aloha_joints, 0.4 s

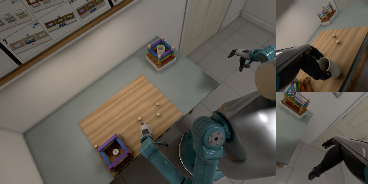R joints 13 17 -8 136 11 -103 18, 414 -228 169, 0 0 -100, 100 0 0, 96, tips 15 -12 123, 21 106 124, 4 106 125. L joints -44 13 52 133 62 -65 -28, 204 446 96, 4 0 -100, -100 3 -4, 49, tips 15 -12 124, 21 -76 125, 4 -76 125. Torso joints 340. Base. Camera -4 452 1070, 45 -4 -89, -31 -94 -12
[-0.765, 0.232, 0.909, 2.322, 1.089, -1.133, -0.493, 0.51, 0.015, -0.012, 0.124, 0.021, -0.076, 0.125, 0.004, -0.076, 0.125, 0.224, 0.293, -0.142, 2.375, 0.183, -1.805, 0.315, 1.00, 0.015, -0.012, 0.123, 0.021, 0.106, 0.124, 0.004, 0.106, 0.125, 0.340, 0.000, 0.000, 0.000]

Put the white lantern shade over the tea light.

[-0.777, 0.256, 0.969, 2.363, 1.106, -1.171, -0.428, 0.36, 0.015, -0.029, 0.122, 0.021, -0.065, 0.124, 0.004, -0.068, 0.123, 0.224, 0.293, -0.142, 2.375, 0.183, -1.805, 0.315, 1.00, 0.015, -0.012, 0.123, 0.021, 0.106, 0.124, 0.004, 0.106, 0.125, 0.340, 0.000, 0.000, 0.000]
